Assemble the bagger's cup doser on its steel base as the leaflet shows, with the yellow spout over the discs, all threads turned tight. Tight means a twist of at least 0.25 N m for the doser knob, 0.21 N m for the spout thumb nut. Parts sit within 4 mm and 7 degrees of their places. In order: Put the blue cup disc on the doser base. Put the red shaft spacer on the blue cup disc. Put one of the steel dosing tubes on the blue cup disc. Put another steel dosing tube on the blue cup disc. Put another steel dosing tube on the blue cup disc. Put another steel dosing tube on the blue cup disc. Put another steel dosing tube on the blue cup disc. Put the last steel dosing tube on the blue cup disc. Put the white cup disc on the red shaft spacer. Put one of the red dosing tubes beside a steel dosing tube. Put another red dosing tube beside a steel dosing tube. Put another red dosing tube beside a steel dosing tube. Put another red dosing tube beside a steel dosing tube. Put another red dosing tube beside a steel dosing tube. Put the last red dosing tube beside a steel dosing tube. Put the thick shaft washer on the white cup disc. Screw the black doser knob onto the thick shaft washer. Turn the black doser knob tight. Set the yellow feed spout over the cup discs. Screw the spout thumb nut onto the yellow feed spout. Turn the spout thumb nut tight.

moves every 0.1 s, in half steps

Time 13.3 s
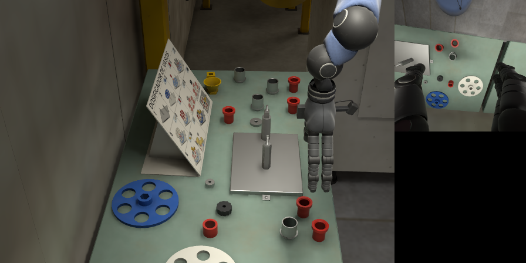C537 R563719510500600500498500400152t500408677i515590678m485590678e605610610

R504498497
hold
R501500498
Re492500498
Re490496498
R504498497e489494499
Re489494499
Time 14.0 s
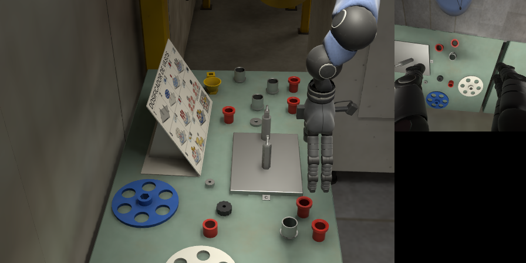C537 R562719510500600500498500400152t500408677i515590678m485590678e604609610

Re487492499
Re485490499
Re485488499
Re483488499
Re483488499
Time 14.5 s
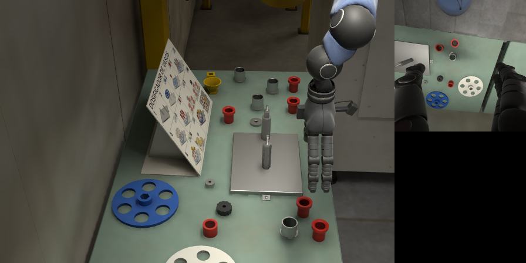C537 R562719510500600500498500400152t500408677i515590678m485590678e601605610

Re483486499
Re483488499
R504500497e483488499
Re483488499
Re483486499
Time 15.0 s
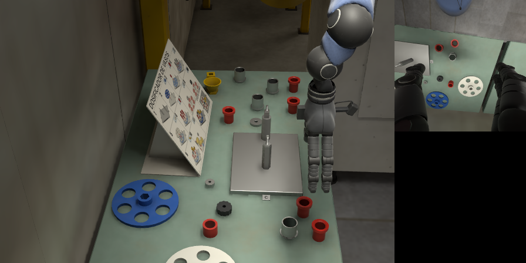C537 R563719510500600500498500400152t500408677i515590678m485590678e597600610

Re484486497
Re484486497
Re484486497
Re484486497
Re486486498
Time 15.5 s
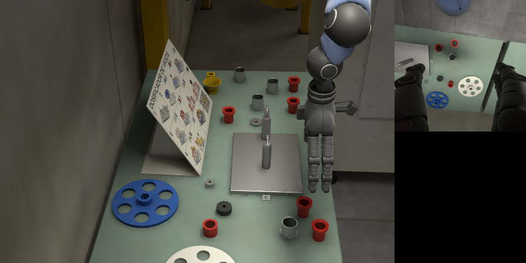C537 R562719510500600500498500400152t500408677i515590678m485590678e593595609

Re486488498
R504496497e486488496
Re488490497
Re490494498
Re492496498
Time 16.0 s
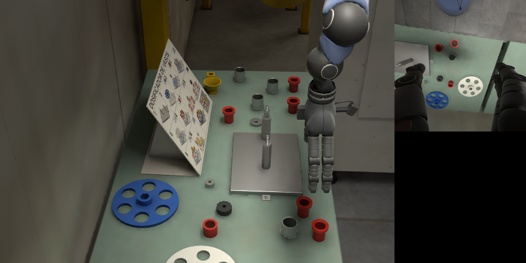C537 R563719510500600500499500400152t500408677i515590678m485590678e590591608

R503496499
Re496500500
R503496499
hold
hold
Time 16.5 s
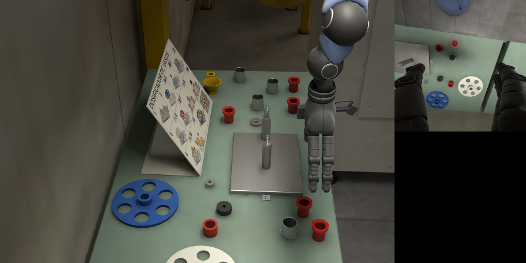C537 R563719510500600500499500400152t500408677i515590678m485590678e589590608

hold
hold
B504497500
B511492501
B520487502
B527481502
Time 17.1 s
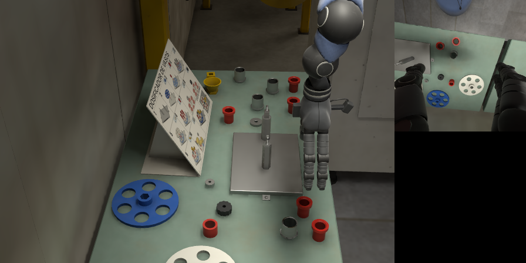C537 R559718512499600500499500400152t500408677i515590678m485590678e584590611

B534476502
B539473502
B542471503
B543470503
B542471503
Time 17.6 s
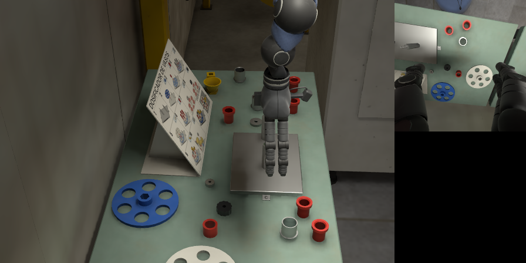C537 R537719526500600500500500400152t500408677i515590678m485590678e563590625

B540473503
B536475502
B530479502
B522485502
B514490501
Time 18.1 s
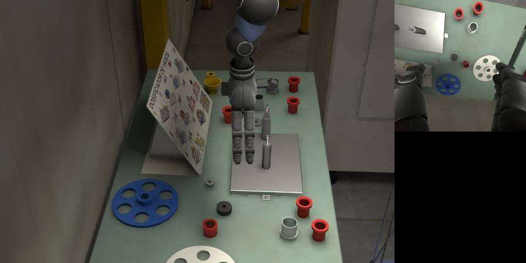C537 R520719537500600500501500400152t500408677i515590678m485590678e545589635

hold
hold
hold
hold
hold
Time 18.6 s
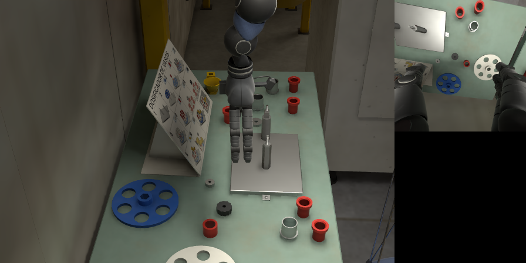C537 R519718537499600500501500400152t500408677i515590678m485590678e543590636

R482510505t500505500i500495500m500495500
R468522507t500512500i500488500m500488500
R451536510
R436546514t500510499i500490499m500490499
R428552517500502500500t500507499i500489499m500489499e484540492
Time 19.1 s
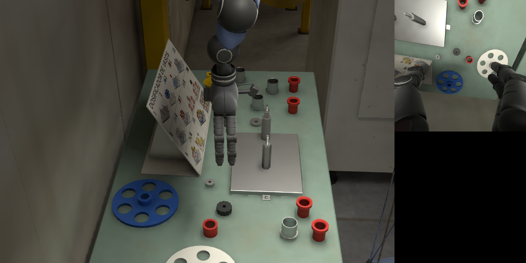C537 R508726541500600500501500400134t500421677i515577678m485577678e541596636

R427554519t500507500i500489500m500489500e485540491
R427554519t500506500i500488500m500488500e484546488
R427556519t500507500i500487500m500487500e484550488
R425556518t500507500i500488500m500488500e484550482
R427558519501502503500t500508500i500488500m500488500
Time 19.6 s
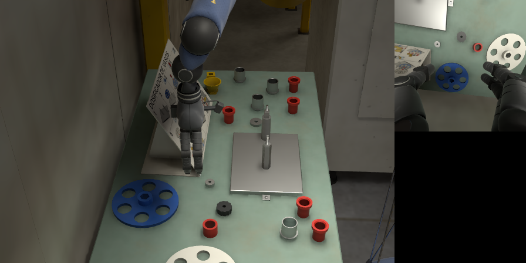C537 R487742546501600500500500400105t500431677i515559678m485559678e537608632

R428558517t500508500i500488500m500488500
R428558517498502504500t500509500i500488500m500488500
R430560518t500509500i500488500m500488500
R430560518t500510500i500488500m500488500
R432564517501502503500t500510500i500495500m500495500e488584470
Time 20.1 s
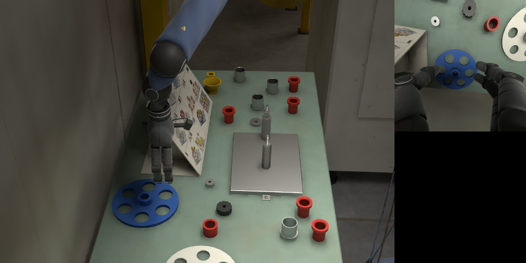C537 R466759552501600500499500400075t500444677i515542678m485542678e533623626

R435566516t500511500i500495500m500495500e489592466
R443566513t500512500i500497500m500497500e492598470
R453562511t500512500e495588469
R470550508t500506499i500494499m500494499
R486534502t500502500i500499500m500499500
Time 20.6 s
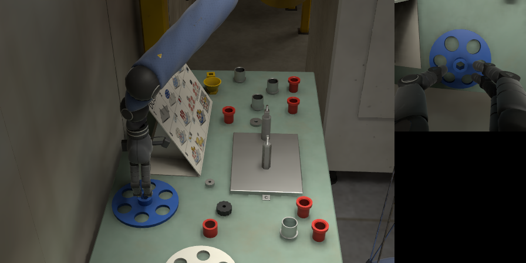C537 R452776556501600500498500400053t500461677i515536678m485536678e531644619

R498522499t500505499i500496499m500496499
R501512498t500502500i500502500m500502500
R501506498
R504504497i500502501m500502501
R504502497
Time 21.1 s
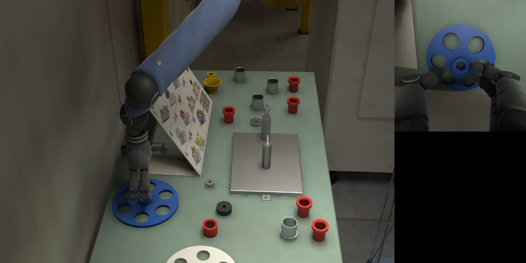C537 R451780556500600500498500400050t500463676i515536678m485536678e531648618

hold
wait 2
R503496499
hold
R504494497
R505494498
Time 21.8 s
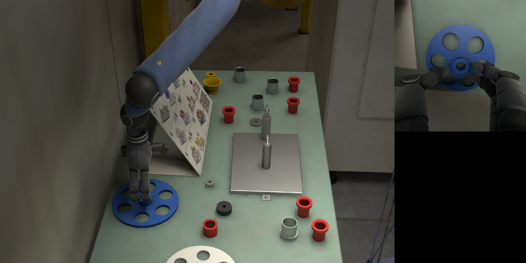C537 R451780556500600500498500400051t500463676i515536678m485536678e531648618

hold
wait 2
R503498499
R503502499
R503506499
R503508499
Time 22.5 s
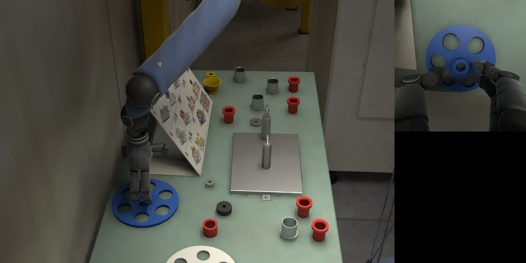C537 R451781556500600500498500400051t500463676i515536678m485536678e531648618

R503508499
R503508499
R503508499
R503506499
R504506497
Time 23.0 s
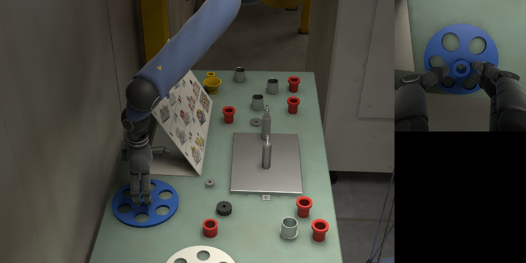C537 R451784556500600500498500400051t500463676i515536678m485536678e531650618

R504506497
R503508499
R503508499
R503508499e502526490
R503506499e502530492
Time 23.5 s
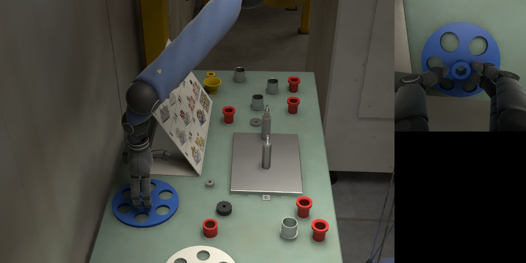C537 R451787556500600500498500400051t500463676i515536678m485536678e532653618

R503506499e502530490
R503504499500502500500
R503502499
R503502499
R504502497
R503496499
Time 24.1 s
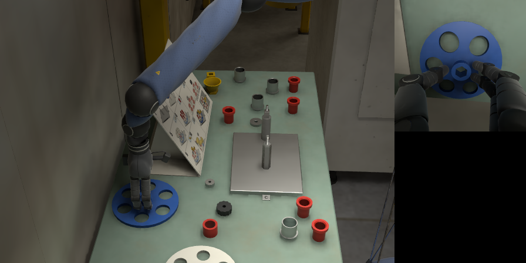C537 R451788556500600500497500400050t500463676i515536678m485536678e532656618

hold
hold
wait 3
Rt500502501i500497500m500497500
Rt500510501i500489500m500489500
Rt500504499i500496499m500496499
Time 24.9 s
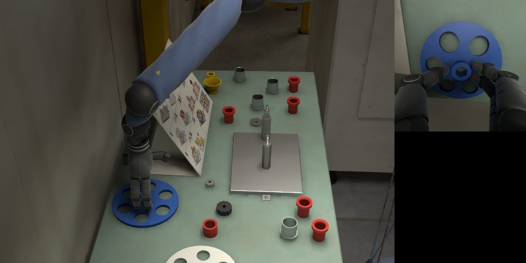C537 R451788556500600500497500400045t500465677i515533678m485533678e532656618

Rt500502500i500498500m500498500
Rt500503499i500498499m500498499
Rt500514497i500489498m500489498
Rt500524492i500482495m500481495
Rt500527489i500478493m500478493
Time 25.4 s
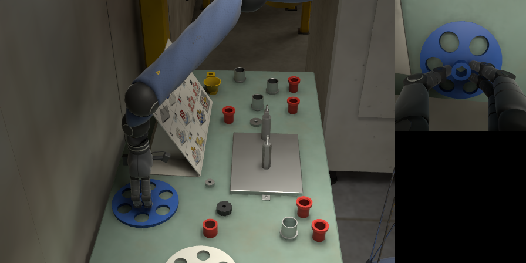C537 R451788556500600500497500400034t500471676i515528678m485528678e532656618

hold
R507482499t500526490
R516462499t500525490
R539444496
R567434494
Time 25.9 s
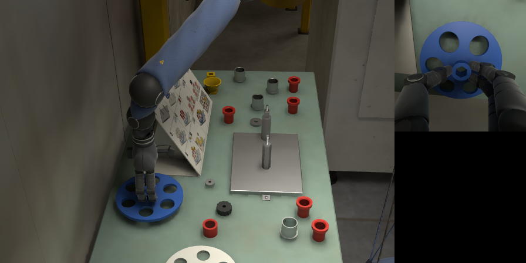C537 R457781556500600500497500400034t500472676i515528678m485528678e531650624

R589436493
R597442495e501454558
R599448500e504456553
R601450506e506462554
R602452513e508468559
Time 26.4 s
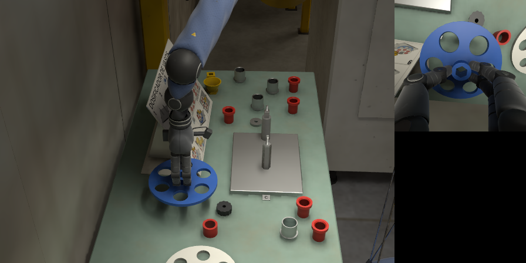C537 R483767556499600500497500400034t500472676i515528678m485528678e532636642

R599452520
R599456529
R598458535
R596458541e516472560
R593460546e519472564
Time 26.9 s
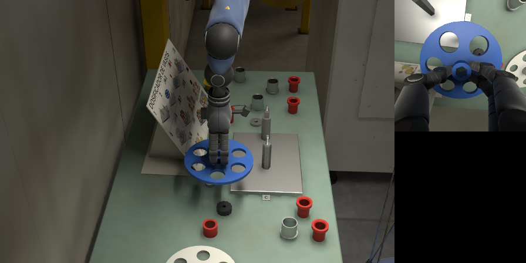C537 R509756566499600500497500400034t500472676i515528678m485528678e536627661

R591464551502498496500e520478569
R590468558e523480568
R589470560e526480572
R588472561e529486575
R585480560e528492568
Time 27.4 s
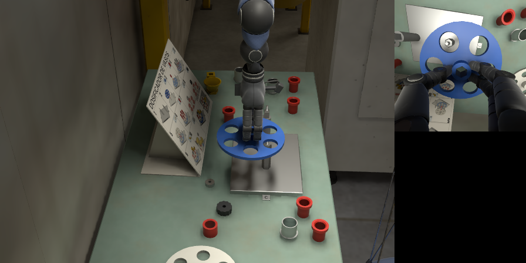C537 R533748583499600500498500400034t500472676i515528678m485528678e543621680

R580490555e526500563
R562500542e519508544
R541512526e511512529
R519516511e504512515
R508514502e500514509
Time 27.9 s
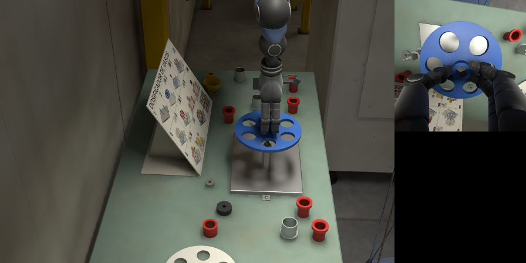C537 R545751591500600500498500400034t500472676i515528678m485528678e547622690

R504508497e499510502
R504502497e500506504
R503498499e502504505
Re503502508
hold
